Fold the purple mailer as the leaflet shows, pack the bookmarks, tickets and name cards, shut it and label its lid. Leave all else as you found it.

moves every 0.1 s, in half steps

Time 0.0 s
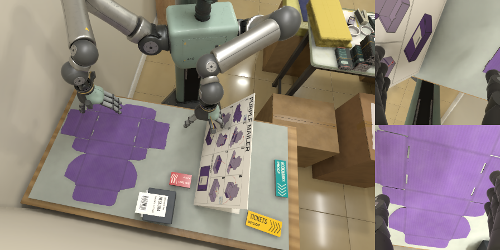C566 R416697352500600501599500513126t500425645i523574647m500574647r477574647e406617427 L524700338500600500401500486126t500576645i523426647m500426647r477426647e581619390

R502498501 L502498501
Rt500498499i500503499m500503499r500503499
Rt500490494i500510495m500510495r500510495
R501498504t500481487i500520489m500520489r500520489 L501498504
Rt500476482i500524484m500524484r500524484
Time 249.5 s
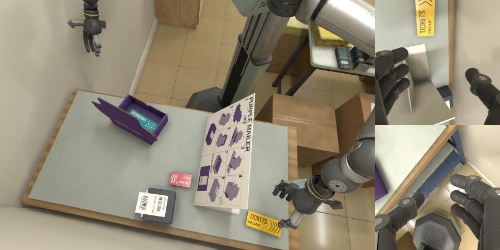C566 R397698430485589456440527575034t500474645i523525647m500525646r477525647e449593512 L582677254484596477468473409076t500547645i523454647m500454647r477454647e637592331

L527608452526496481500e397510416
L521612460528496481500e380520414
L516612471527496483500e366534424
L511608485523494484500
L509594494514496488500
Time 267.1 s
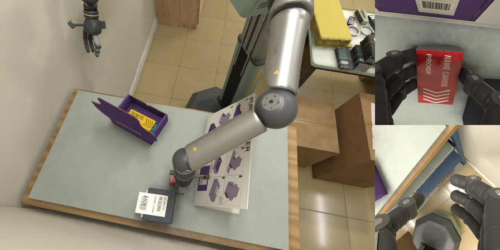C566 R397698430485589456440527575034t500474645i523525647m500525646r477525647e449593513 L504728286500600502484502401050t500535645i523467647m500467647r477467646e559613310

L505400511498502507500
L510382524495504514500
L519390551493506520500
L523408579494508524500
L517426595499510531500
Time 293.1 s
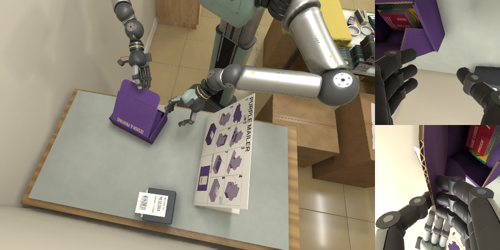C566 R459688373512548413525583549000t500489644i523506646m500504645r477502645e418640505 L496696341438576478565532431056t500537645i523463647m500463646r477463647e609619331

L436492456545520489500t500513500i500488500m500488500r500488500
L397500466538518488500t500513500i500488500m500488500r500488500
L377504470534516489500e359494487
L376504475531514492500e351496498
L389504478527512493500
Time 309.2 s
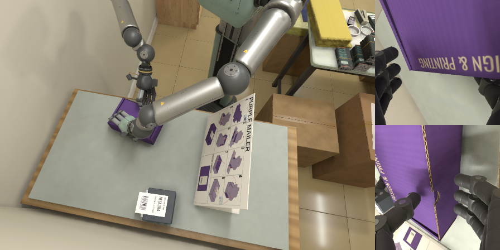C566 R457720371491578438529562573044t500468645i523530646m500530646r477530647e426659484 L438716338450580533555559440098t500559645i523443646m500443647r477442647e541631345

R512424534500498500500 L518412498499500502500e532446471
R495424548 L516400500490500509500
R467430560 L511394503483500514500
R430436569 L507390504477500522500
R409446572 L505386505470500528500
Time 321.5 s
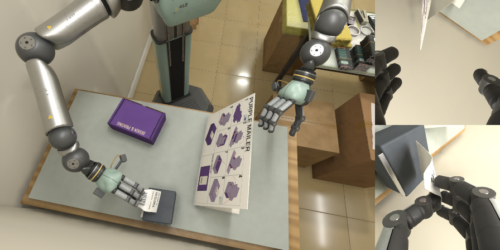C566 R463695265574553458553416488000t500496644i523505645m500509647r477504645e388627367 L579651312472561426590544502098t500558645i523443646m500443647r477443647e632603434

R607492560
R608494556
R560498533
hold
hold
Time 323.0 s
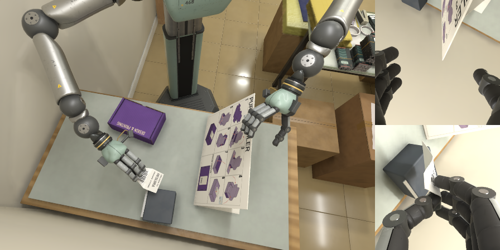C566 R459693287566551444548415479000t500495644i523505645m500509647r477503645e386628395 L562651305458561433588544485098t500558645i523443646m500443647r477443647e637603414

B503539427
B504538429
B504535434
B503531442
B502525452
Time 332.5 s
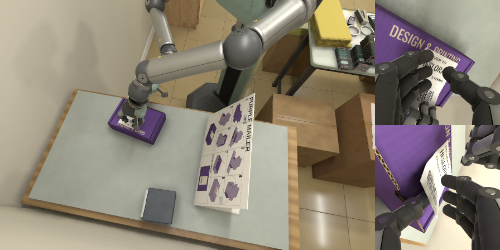C566 R450713366441547434478413457014t500483644i523514646m500514646r477513646e466680491 L447705342466594496407466489013t500516645i523486646m500486646r477486647e540604348

hold
R499502502500486500500
R495502503500476500500t500497502e490496542
R495502505500484500500
Rt500498502
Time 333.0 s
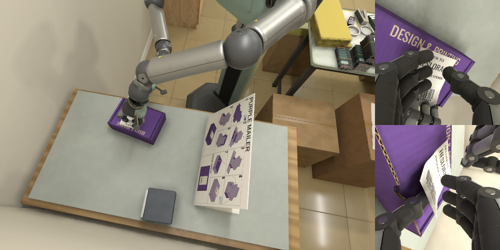C566 R449713366448547429483413455014t500482645i523514646m500514646r477514646e465680496 L447705342466594496407466489013t500516645i523486646m500486646r477486647e540604348

Rt500499501
Rt500499501
Rt500499501 L499502502
R503502497498508500500t500500501 L479518515502506500500
R507502494498514500500 L459534527502510500500
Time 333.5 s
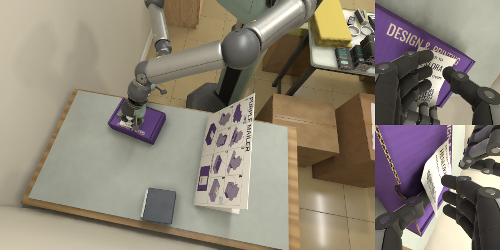C566 R449714367448547429483413455014t500483646i523514646m500514646r477514646e465680496 L446706343466594496407466490013t500516645i523486646m500486646r477486647e538606350

R507502494500510500500 L466542521500510500500
Rt500499500 L484540510e480550517
L499532502500502502500
L504526499
L504520499
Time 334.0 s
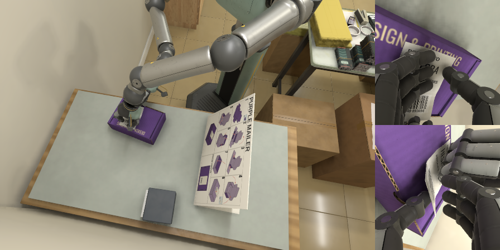C566 R450713366444547432480413456013t500483646i523514646m500514646r477514646e466681493 L440715347466594499406466495011t500516645i523489645m500488645r477488645e533615354

Rt500500499 Li500496503
Li500494503m500496502r500495502
Rt500501498 Li500493504m500495503r500495502
R504502501t500502498 Li500492504r500494502
R505498503 Li500491505m500494504r500494503
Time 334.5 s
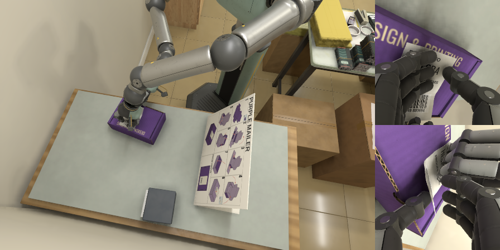C566 R450713366444547432480413456013t500483645i523514646m500514646r477514646e466681492 L440715347466594499406466495010t500516645i523490644m500488645r477488645e533615355

R506496507 Li500490505m500493504r500494503
R509496510t500502499 L504518499i500489505r500494503
R510496514 Lm500493503r500494502
R513496518t500505498 Li500489504m500493503r500494502
R515496521 Li500488504m500492503r500493502
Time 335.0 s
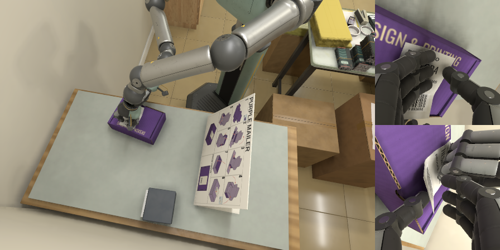C566 R451713367444547432480412456016t500480646i523514646m500514646r477514646e466681494 L439715347466594499406466495011t500516645i523488645m500487646r477487646e533615355

R519496528t500507497 Li500488505
R524496537 Li500487505
R531492550t500508496e488488526 Lm500492504
R532488556t500502499 L508518498i500486505m500491504
R516482558500494502500t500499501 L508504498500490500500
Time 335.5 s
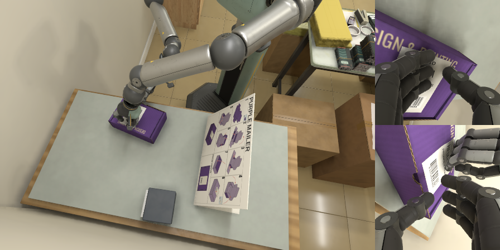C566 R457711378444547431480412456009t500487643i523514646m500514646r477514646e464679500 L439715347465594499406465495011t500516645i523488646m500487647r477485647e533615355

R499478564500486502500 L511488503500474500500i500486504m500491503
R490464575500482500500t500498501 L516488515499452504500i500486503
R493458580500482500500 L519492526496436509500i500490502m500496500r500502499
R499472554500488500500 L520496530497430511500i500494501m500504498r500504499
R502490518 L517500527497434511500i500497501m500506498r500505499
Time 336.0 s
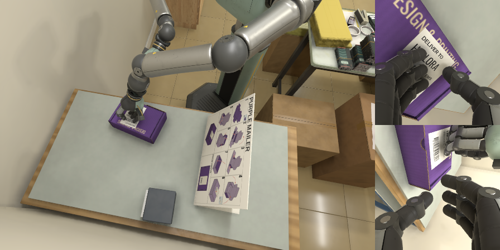C566 R456704395454547425486412454011t500485645i523514646m500514646r477514646e458669524 L442713350465592480420460456019t500516645i523476650m500480649r477482648e534614353

L512518516498458507500i500501499m500506498r500503499
L508532508499480502500i500503499
R501500498 L505528503i500501500
hold
Lm500498501
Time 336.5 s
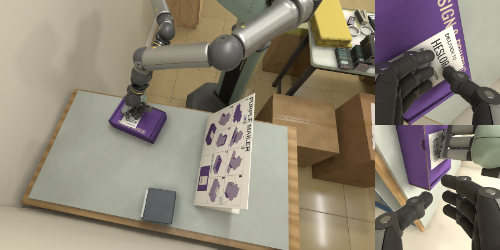C566 R456704396454547425486412454012t500485645i523514646m500514646r477514646e458669525 L444715353467590471432456441010t500516645i523487645m500488646r477487646e532618356

Lm500497501
Li500493504m500496502
Li500492504r500497501
R499500496 Lm500495502r500497502
R499502494 Li500491505m500494502r500496502
Li500490505
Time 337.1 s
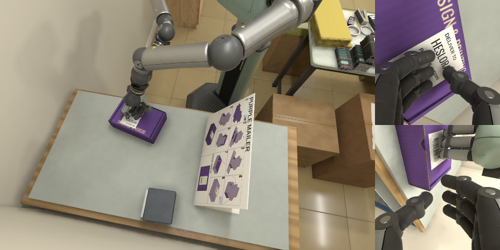C566 R456704395454547425486412454012t500485645i523514646m500514646r477514646e458669524 L444715353467590471432457441011t500516645i523488646m500488646r477487646e532618356

Lm500494502r500496502
Li500489505m500494503r500496502
Lm500493503r500495502
R491494504500498500500t500496500i500504500m500504500r500504500 L500508500i500488504m500493502
R469482516500494500500t500493500i500507500m500507500r500508500 L503488505i500488504m500493502
R453472526500492500500t500490500i500510500m500510500r500510500e474442546 L510478522502488500500i500488504
R450468531500490500500t500488500i500512500m500511500r500511500 L522478546500466500500i500491502m500499500r500500499
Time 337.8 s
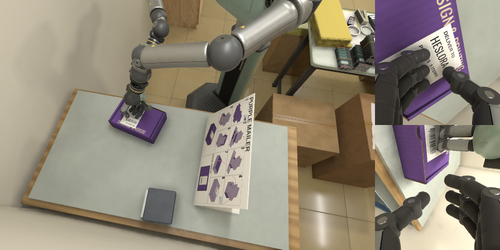C566 R449701398456547423488412453022t500479645i523519646m500520646r477520646e455663530 L444713355469590471434457438017t500516645i523479650m500481648r477483648e531616356

R450464533500490500500 L528486555500454500500i500499500m500503499r500502499
R452466532500490500500i500505500 L523496544500460500500i500507497m500504499r500503499
R460474522500492500500 L514512525500472500500i500509497m500504499
R482488509 L508532508500486500500
R498496499 L506536501500494500500e491518515
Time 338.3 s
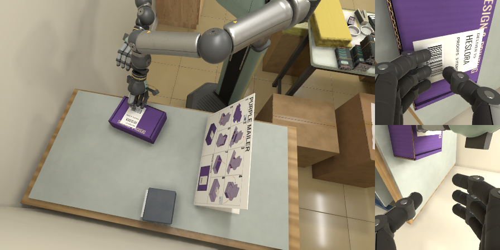C566 R438694405462547420491412453039t500470645i523528647m500527646r477527646e452650540 L449715365479590462455457422013t500516645i523485647m500485647r477485647e526620364

hold
L503512497r500498501
Li500496502m500496502
Li500494502r500496502
L503510495500500500500m500494502r500495502
Li500493503r500494502
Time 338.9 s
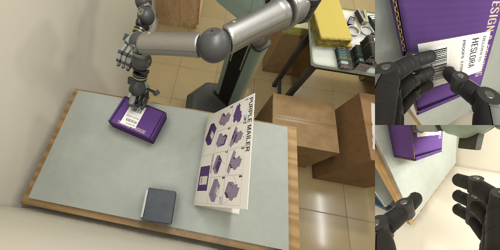C566 R438694405462547420491412453040t500470645i523528647m500528646r477527646e452651539 L449716365479590462457457421010t500516645i523489645m500489645r477488645e525620365

R503500497 Li500492503m500493503
L503510495i500491503m500493503r500493502
Li500491503m500492503
Li500490503m500492503r500493503
Lm500492503
L503510497i500490504m500492503r500493503
L503488497m500491503
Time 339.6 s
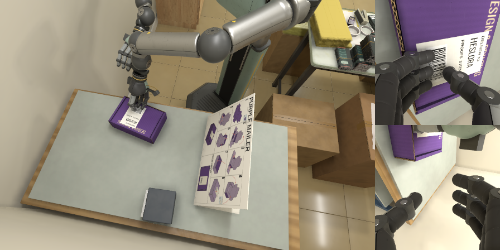C566 R438694404462547420491412453040t500470645i523528647m500528646r477527646e452651539 L449715365479590462457456421012t500516645i523487646m500487646r477486646e525620365

L508462498500502500500t500501500i500489504m500490503r500492503
R504496499 L523434494500510502500t500505500i500488501m500492501r500493500
L543414491500518502500t500508499i500495498m500496498r500495498e539434449
L567414486498520500500t500511500i500496498m500496498r500494498e558416442
L584424479500522500500t500512500i500495498m500494498r500492499e571428437
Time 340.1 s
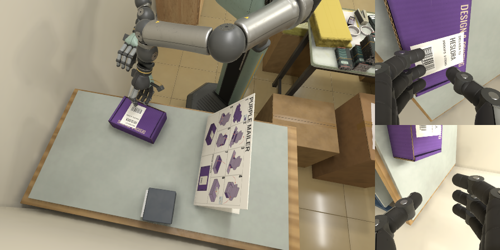C566 R438694404462547420491412453040t500470645i523528647m500528646r477527646e452650539 L457699362474590464449456426028t500522645i523475648m500476647r477477647e534605354

L589438476500524500500t500512500i500492499m500491500r500490500e585446434
L590448474500524500500t500509500m500492500
L598458470500524498500m500495500
L600468469500522498500
L569482481502514500500
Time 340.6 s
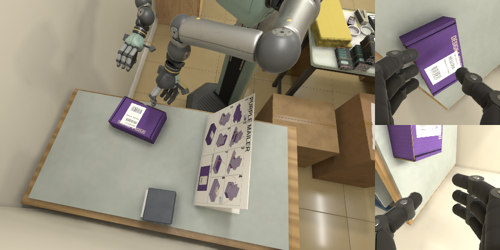C566 R438694404462547420491412453040t500470645i523528647m500528646r477527646e452651539 L482686355467590470434456440049t500534645i523467647m500467647r477467647e561595337

L527494493502506500500
R500500502
hold
hold
hold
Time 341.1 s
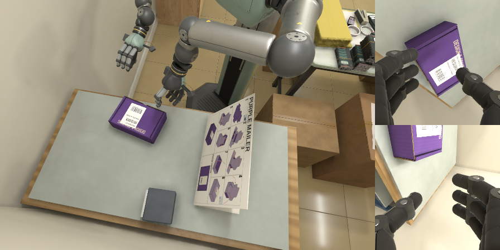C566 R438694404462547420491412453040t500470645i523528647m500528646r477527646e452651539 L485685354467590472432457441050t500534645i523467647m500467647r477467647e565595335

L506498499
L506498499
hold
L502500500
hold
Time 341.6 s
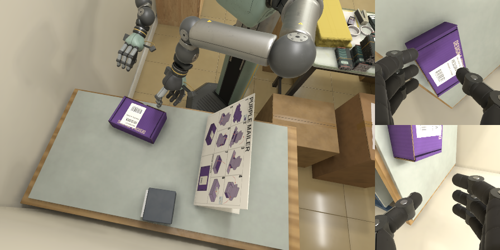C566 R438694404462547420491412453040t500470645i523528647m500528646r477527646e452651539 L485685354467590472432457441050t500534645i523467647m500467647r477467647e565595335

hold
hold
hold
hold
hold
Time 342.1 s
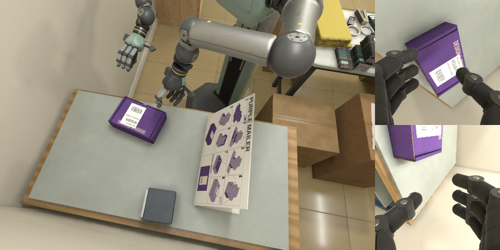C566 R438694404462547420491412453040t500470645i523528647m500528646r477527646e452651539 L485685354467590472432457441050t500534645i523467647m500467647r477467647e565595335

hold
hold
hold
hold
hold
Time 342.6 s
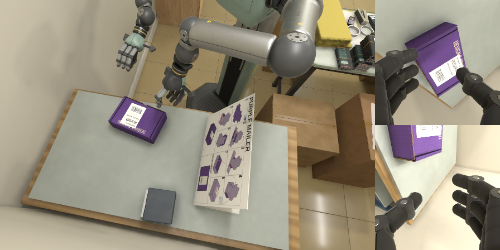C566 R438694404462547420491412453040t500470645i523528647m500528646r477527646e452651539 L485685354467590472432457441050t500534645i523467647m500467647r477467647e565595335

done
